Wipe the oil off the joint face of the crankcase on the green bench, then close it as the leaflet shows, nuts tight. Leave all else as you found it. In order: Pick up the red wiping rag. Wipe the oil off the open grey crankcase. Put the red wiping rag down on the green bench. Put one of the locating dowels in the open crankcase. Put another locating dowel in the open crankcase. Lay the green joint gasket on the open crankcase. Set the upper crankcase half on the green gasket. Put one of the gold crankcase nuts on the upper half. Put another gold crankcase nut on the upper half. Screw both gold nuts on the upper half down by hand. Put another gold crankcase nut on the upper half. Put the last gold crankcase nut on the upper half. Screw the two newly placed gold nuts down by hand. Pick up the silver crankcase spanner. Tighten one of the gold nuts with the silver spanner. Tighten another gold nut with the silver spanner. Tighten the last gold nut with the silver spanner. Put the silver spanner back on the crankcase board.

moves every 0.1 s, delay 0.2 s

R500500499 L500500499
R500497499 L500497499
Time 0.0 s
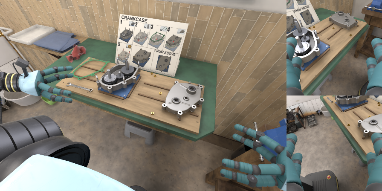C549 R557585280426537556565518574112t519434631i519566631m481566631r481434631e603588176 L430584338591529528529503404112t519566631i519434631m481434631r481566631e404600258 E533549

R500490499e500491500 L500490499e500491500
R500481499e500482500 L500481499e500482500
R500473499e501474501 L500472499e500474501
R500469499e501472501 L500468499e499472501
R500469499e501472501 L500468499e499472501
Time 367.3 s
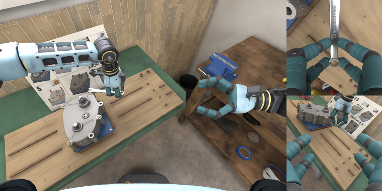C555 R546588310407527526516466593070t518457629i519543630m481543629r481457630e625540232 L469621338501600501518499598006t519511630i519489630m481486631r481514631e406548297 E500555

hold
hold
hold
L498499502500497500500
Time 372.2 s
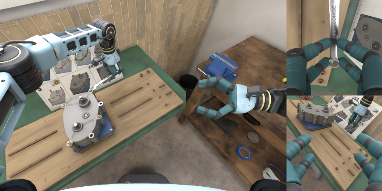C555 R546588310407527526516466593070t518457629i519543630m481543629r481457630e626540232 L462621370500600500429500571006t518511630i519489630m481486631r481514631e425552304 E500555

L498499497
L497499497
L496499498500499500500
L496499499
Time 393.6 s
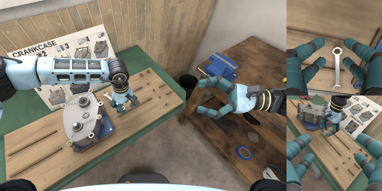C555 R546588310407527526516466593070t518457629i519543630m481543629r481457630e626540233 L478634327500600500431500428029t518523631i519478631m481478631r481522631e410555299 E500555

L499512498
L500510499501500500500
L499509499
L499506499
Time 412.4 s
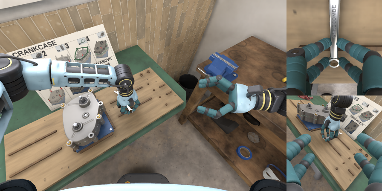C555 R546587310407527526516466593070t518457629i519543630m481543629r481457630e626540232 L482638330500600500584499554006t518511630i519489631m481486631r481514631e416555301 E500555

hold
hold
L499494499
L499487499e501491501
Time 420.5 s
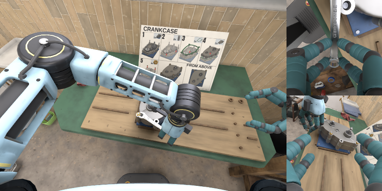C555 R581588299407527526516466593070t518457629i519543630m481543629r481457630e621530222 L524621292500600500559500581006t518511630i519489630m481486631r481514631e451547305 E500555

L499500503500498500500
L499500503501498500500
L499499504501497500500
L500499503501497500500
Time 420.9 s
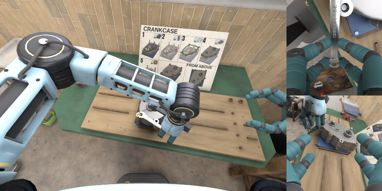C555 R581588299407527526516466593070t518457629i519543630m481543629r481457630e621530222 L524621293500600500558500582006t518511630i519489630m481486631r481514631e450547305 E500555

L500499503500497500500
L499499501500498500500
hold
hold
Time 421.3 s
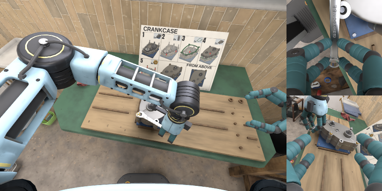C555 R581588299407527526516466593070t518457629i519543630m481543629r481457630e621530222 L524621295500600500554500584006t518511630i519489630m481486631r481514631e450547305 E500555

hold
L499499502500498500500
L500499504500496500500
L499500506500494500500
L498500505501495500500
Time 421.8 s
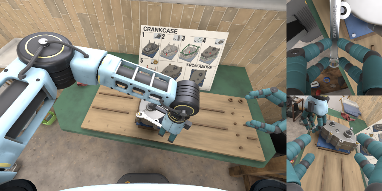C555 R581588299407527526516466593070t518457629i519543630m481543629r481457630e621530222 L524621295500600500553500585006t518511630i519489630m481486631r481514631e450547305 E500555

L497500504
L496499501
L494499496500503500500
L492499491500509500500
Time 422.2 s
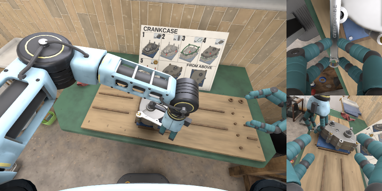C555 R581588299407527526516466593070t518457629i519543630m481543629r481457630e621530222 L524621297500600501548500588006t518511630i519489630m481486631r481514631e450547305 E500555

L488499485500515500500
L485499481500520500500
L482499479500522501500
L481500479500523501500
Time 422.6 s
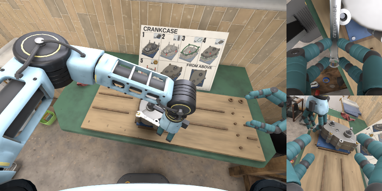C555 R581588299407527526516466593070t518457629i519543630m481543629r481457630e621530222 L521621294500600501557499582006t518511630i519489630m481486631r481514631e447546305 E500555

L480500480500524501500
L479500482500524500500
L477499483499523500500
L476499485499523501500e485493500
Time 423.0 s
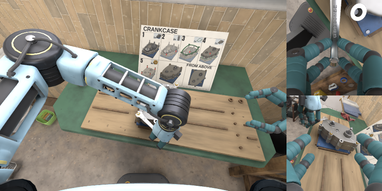C555 R581588299407527526516466593070t518457629i519543630m481543629r481457630e621530222 L515621287500600501578500563006t518511630i519489630m481486631r481514631e443545306 E500555

L476499486500523501500
L475500488500523501500
L474500489500523500500
L473500491500523501500
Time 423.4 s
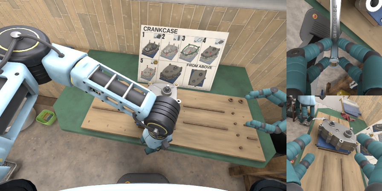C555 R582588299407527526516466593070t518457629i519543630m481543629r481457630e621530222 L507621282500600501592500540006t518511630i519489630m481486631r481514631e437543306 E500555

L473499493500523501500
L472499494500523501500
L472499496500524501500
L472500498500524500500
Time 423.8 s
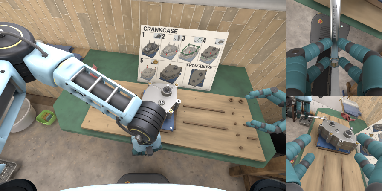C555 R582588299407527526516466593070t518457629i519543630m481543629r481457630e621530222 L499621280500600501599500514006t518511630i519489630m481486631r481514631e430542305 E500555

L472500500499523500500
L472500501500523501500
L472499503500523501500
L472499505500523501500
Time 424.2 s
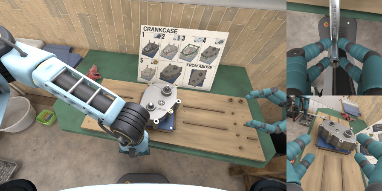C555 R581588299407527526516466593070t518457629i519543630m481543629r481457630e621530221 L489621280500600500599500483006t518512630i519490630m481487631r481515631e420540303 E500555

L472499507500523500500
L472500509500524500500
L473500511500524501500i500537471m500537474r500459471e474493487
L474500512500523501500e476493486
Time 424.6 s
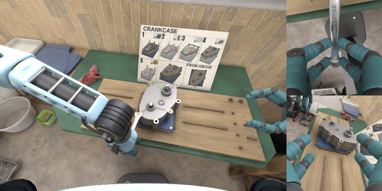C555 R581588299407527526516466593070t518457629i519543630m481543629r481457630e621530222 L481621282500600500592500460006t518512631i519490630m481487631r481515631e410539298 E500555

L475500514500523501500e478494486
L476500515500523501500
L479499515501521501500
L482499513501517501500
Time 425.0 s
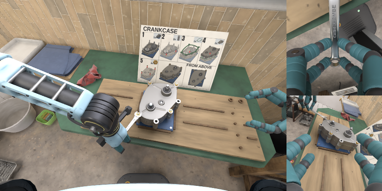C555 R581588299407527526516466593070t518457629i519543630m481543629r481457630e621530222 L473621286500600500577500436006t519512631i519490630m481488630r481515631e401537294 E500555

L488500509501511500500
L492500505
hold
hold
